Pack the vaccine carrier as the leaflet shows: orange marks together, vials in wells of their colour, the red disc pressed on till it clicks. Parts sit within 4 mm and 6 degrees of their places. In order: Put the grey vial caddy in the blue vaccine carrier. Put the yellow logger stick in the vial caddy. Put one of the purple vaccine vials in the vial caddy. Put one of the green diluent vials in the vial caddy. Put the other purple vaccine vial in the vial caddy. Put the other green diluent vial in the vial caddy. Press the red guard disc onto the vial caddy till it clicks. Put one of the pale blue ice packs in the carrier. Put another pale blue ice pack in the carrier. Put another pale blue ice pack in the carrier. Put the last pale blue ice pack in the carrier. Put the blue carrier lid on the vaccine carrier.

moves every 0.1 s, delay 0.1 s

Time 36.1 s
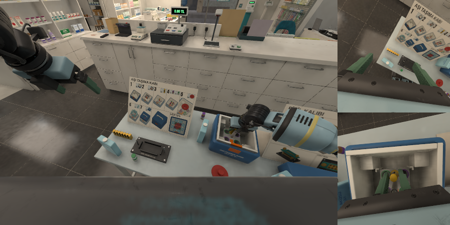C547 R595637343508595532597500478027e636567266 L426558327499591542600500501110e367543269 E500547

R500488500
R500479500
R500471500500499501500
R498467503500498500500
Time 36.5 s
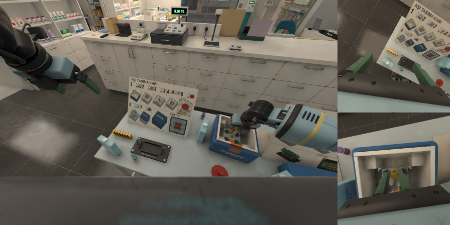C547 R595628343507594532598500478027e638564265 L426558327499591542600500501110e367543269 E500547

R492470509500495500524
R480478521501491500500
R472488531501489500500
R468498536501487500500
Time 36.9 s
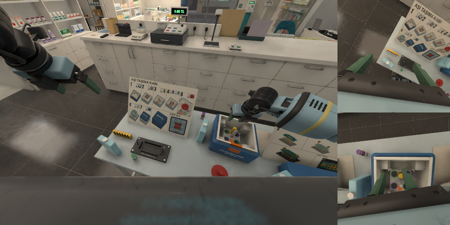C547 R588618351503594533599500490051e633563273 L426558327499591542600500501110e367543269 E500547

R467504537502485500500
R467509536502484500500e474506529
R468512535502484500500
R468515534502485500500
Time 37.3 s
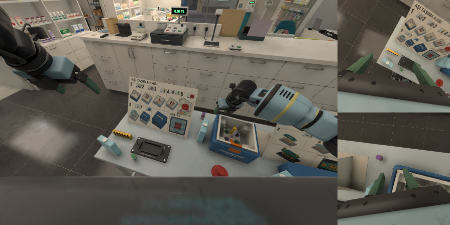C547 R573621367495593535599500514051e621566286 L426558327499591542600500501110e367543269 E500547

R469520532502486500500
R473525528502488501500
R480526521502490501500
R489522512502493500500
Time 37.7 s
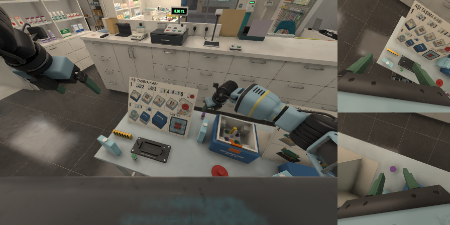C547 R561631379487593536595501532051e608571294 L426558327499591542600500501110e368543269 E500547

R496516505501497500500
R500508501
hold
hold
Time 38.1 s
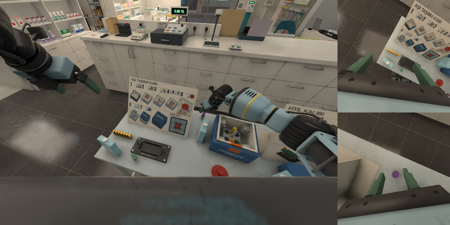C547 R560635381486592536594500534051e606573295 L426558327499591542600500501110e367543269 E500547

R500502499498499499500
R501504499496497498500
R501509499495496498500
R502515498493496497500
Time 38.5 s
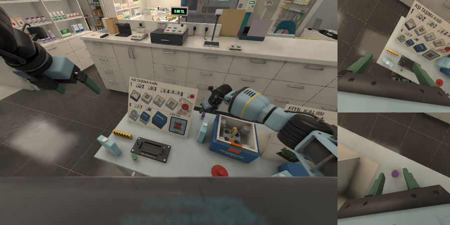C547 R561637381487594531593500538051e604573296 L426558327499591542600500501110e367543269 E500547

R501520498
R500520499
R501516500
R500510500
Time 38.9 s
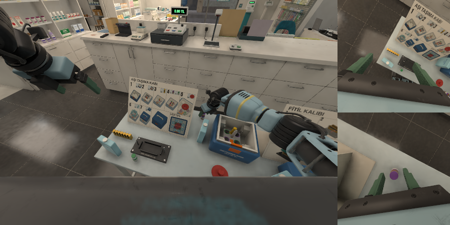C547 R561645380488596527592500540051e599576297 L426558327499591542600500501110e367543269 E500547

R500504500
hold
hold
R500500500500500500468
hold
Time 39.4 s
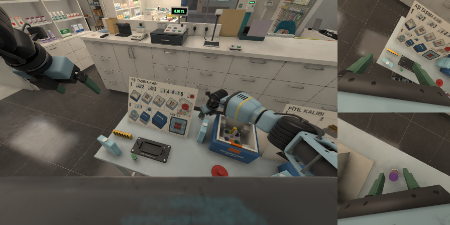C547 R561646380488596527592500540051e599577297 L426558327499591542600500501110e367543269 E500547

hold
hold
hold
hold
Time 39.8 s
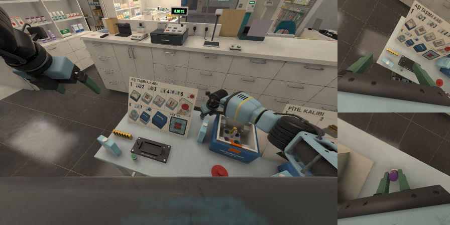C547 R561646380489596527592500540023e599577297 L426558327499591542600500501110e367543269 E500547

R500500500500500500494
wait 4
R500495500
R500488500
R500477501
R501468500500501500500
R506461499500506500500
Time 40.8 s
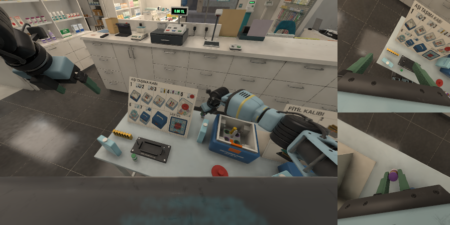C547 R561639380489596527592500540023e602573297 L426558327500591542600500501110e367543269 E500547

R513459498499512500500
R522463496499516500500
R530470494500518500500
R533476489500519500500
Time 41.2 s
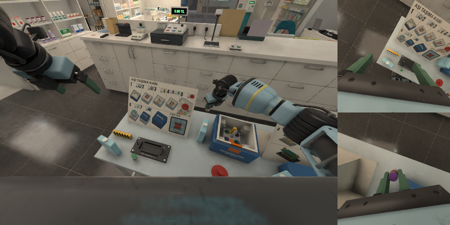C547 R568622379494596529598500521023e610566295 L426558327500591542600500501110e368543269 E500547

R530481483499519500500
R524484476500519500500
R517486470500519500500
R511488467499519500500
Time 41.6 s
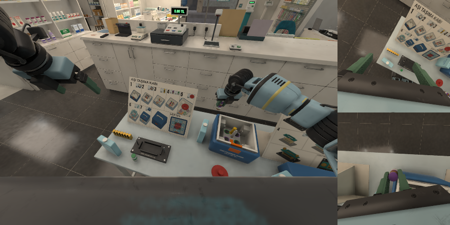C547 R580614370502596529600500492023e621562287 L426558327500591542600500501110e367543269 E500547

R507490466499519500500
R503491464499518500500e516493485
R501492462499518500500
R501493460500519500500
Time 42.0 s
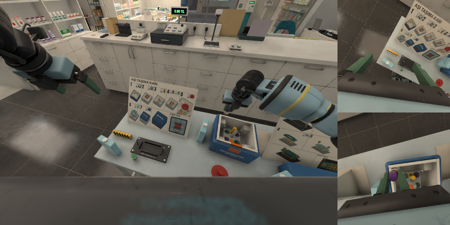C547 R583609354510596527593500464023e628560280 L426558327500591542600500501110e367543269 E500547

R500497458500519500500
R500505458499517500500
R500514462499515500500
R500523475499512500500
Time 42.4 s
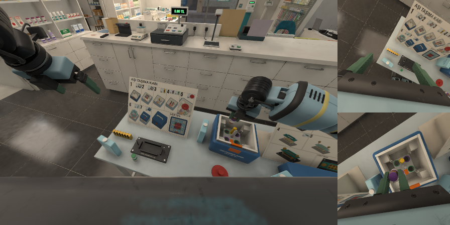C547 R584609336517596524580501440023e634561273 L426558327500591542600500501110e367543269 E500547

R500529489499507500500
R499530497499503500500
R499529499
R500528500
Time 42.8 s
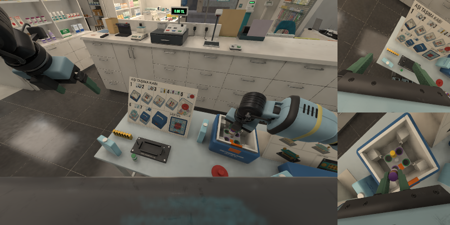C547 R584622332519596521574500433023e633566272 L426558327499591542600500501110e367543269 E500547

R500526499
R500519500e498504500
R500512500
R500505500
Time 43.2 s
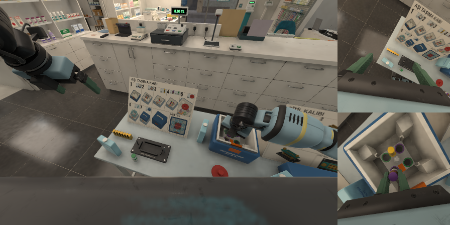C547 R584632332519596521574500433023e632568272 L426558327499591542600500501110e367542269 E500547

hold
R500500500
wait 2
R500501500
R501503500
R501504500501500500500
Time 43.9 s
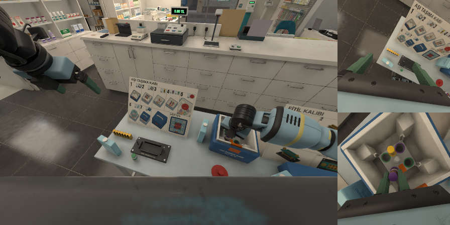C547 R584633332519596521574500433023e632569272 L426558327499591542600500501110e367543269 E500547

R501505500
R500506500
R500506500
R500505500
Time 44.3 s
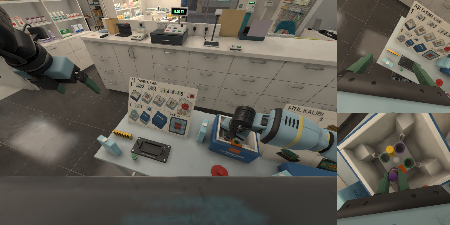C547 R584635332519596522574500433023e632570272 L426558327499591542600500501110e367543269 E500547

R500505500
R500505500
R500506500
R499506500
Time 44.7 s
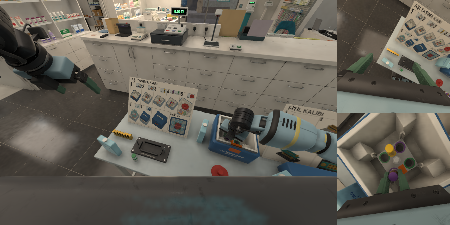C547 R584638332519596522574500433023e632571272 L426558327499591542600500501110e367543269 E500547

R499505500
R500505500
R500505500
R500505500
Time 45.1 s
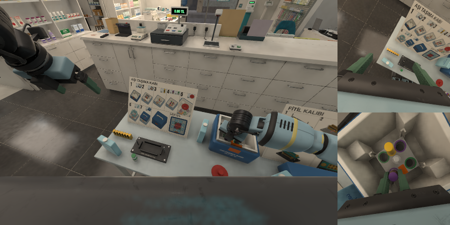C547 R584640332519596522574500433023e631572272 L426558327499591542600500501110e367543269 E500547

R500504500
hold
hold
hold
